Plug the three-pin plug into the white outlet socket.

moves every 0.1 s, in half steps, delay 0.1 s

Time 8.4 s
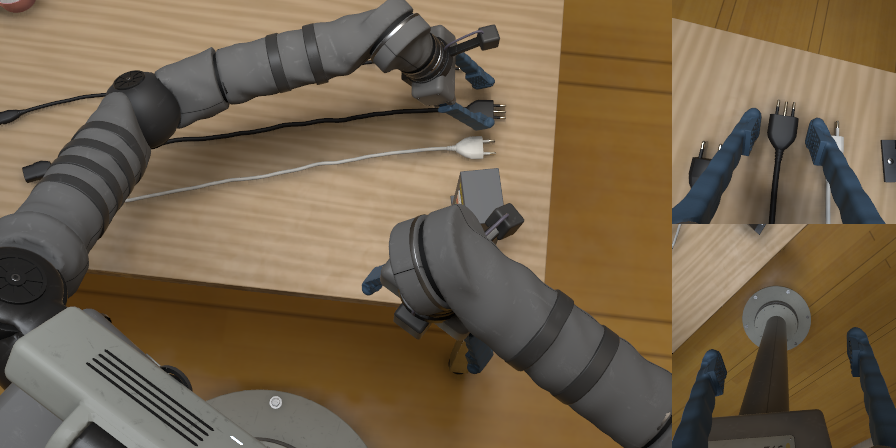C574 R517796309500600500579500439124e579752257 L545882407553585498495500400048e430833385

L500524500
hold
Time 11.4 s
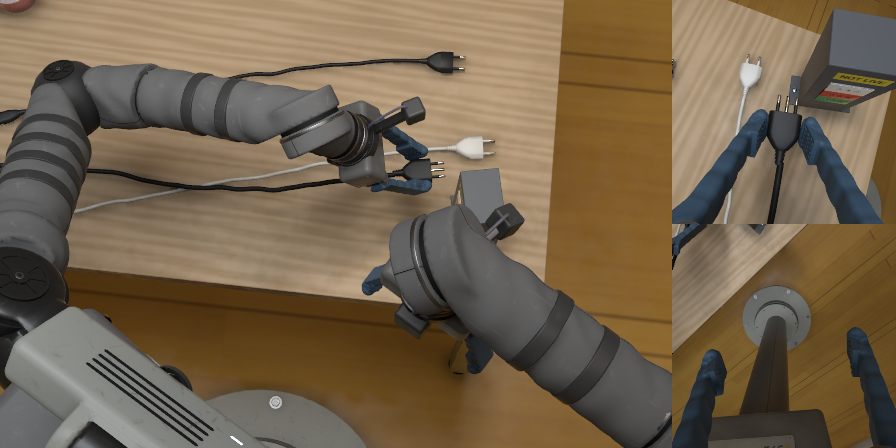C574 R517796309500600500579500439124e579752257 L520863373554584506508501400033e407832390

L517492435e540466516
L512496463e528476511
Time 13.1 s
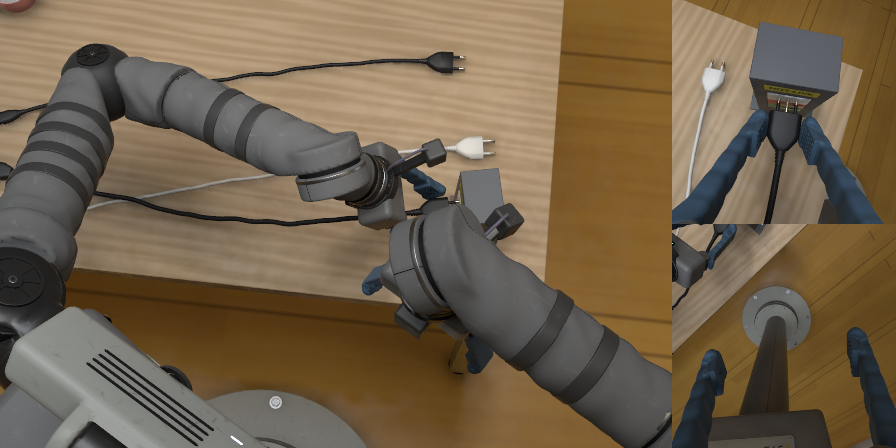C574 R517796309500600500579500439124e579752257 L526861360553585505509500400033e418826392

L509500502
L515500502e514488504
L521500502e518482505
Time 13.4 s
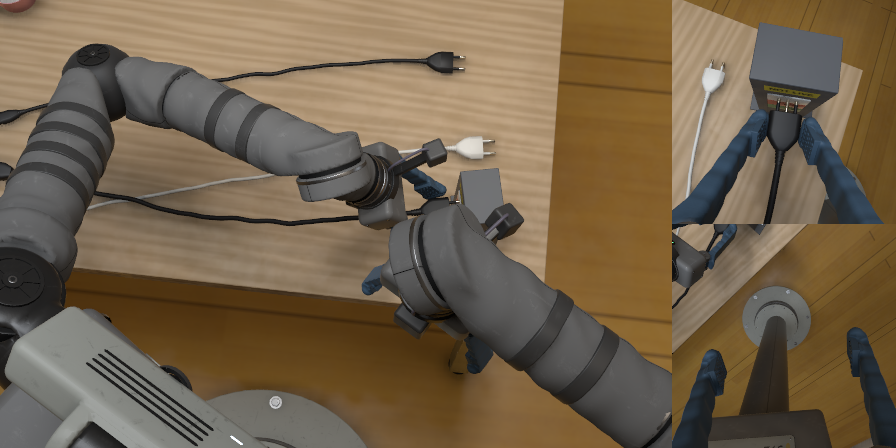C574 R517796309500600500579500439124e579752257 L526861360553585505509500400033e418826392

L526498503e521480507
L526498503e520488503
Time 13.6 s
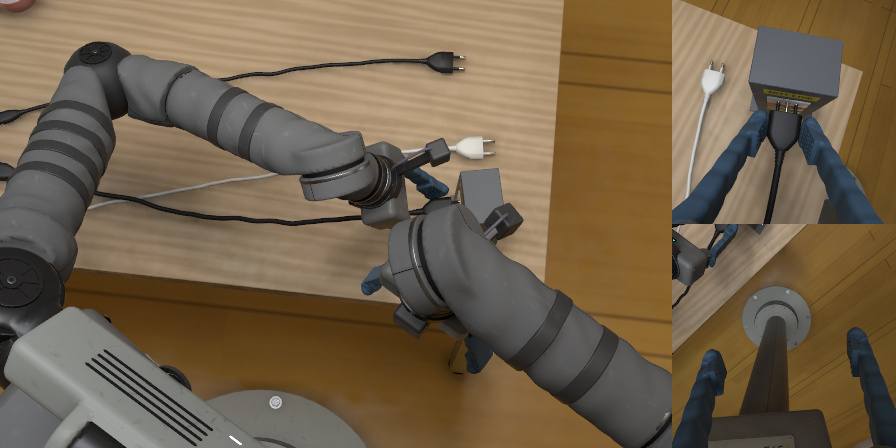C574 R517796309500600500579500439124e579752257 L527861360553585505509500400033e419824393

L526498503
L532498503
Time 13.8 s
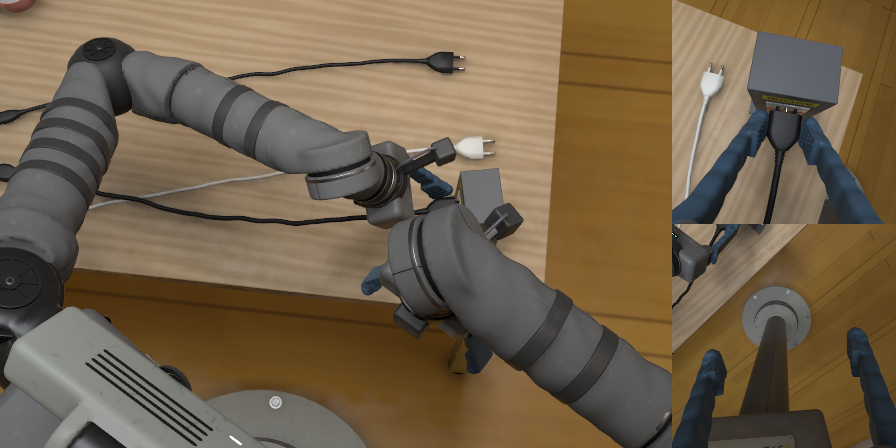C574 R517796309500600500579500439124e579752257 L528861360552585505510500400033e421823393

L535498505
L530498504
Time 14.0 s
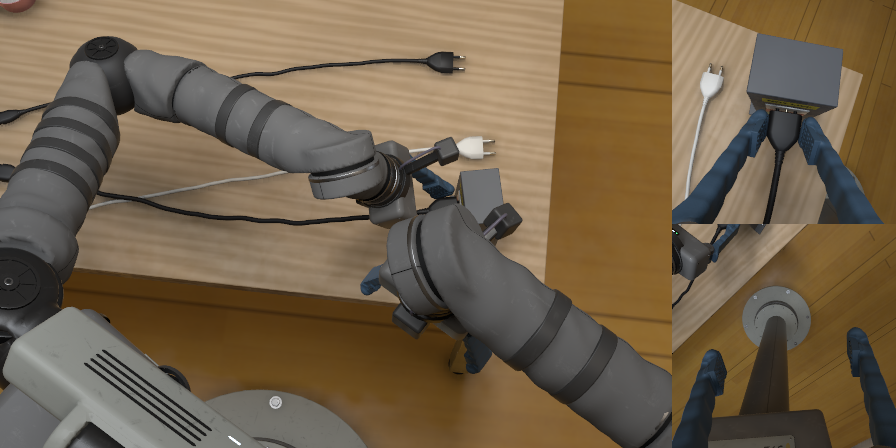C574 R517796309500600500579500439124e579752257 L529861360552585505510500400033e422822393

hold
hold
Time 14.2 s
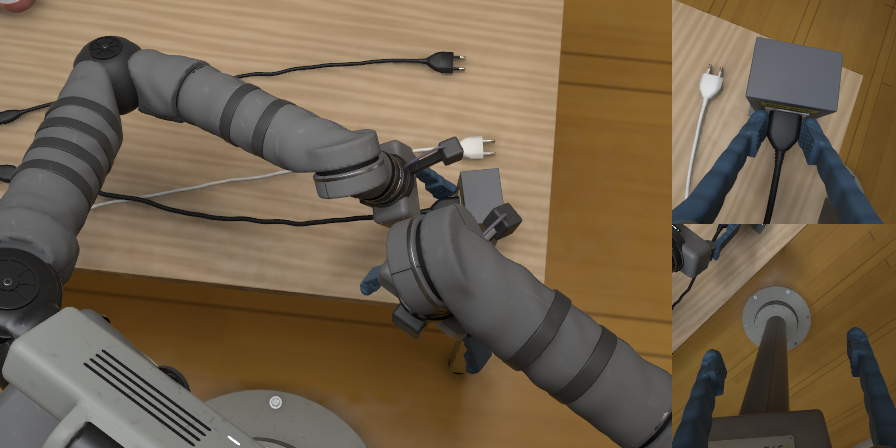C574 R517796309500600500579500439124e579752257 L529861361551586505510500400033e423822393

L518498503
L509498502
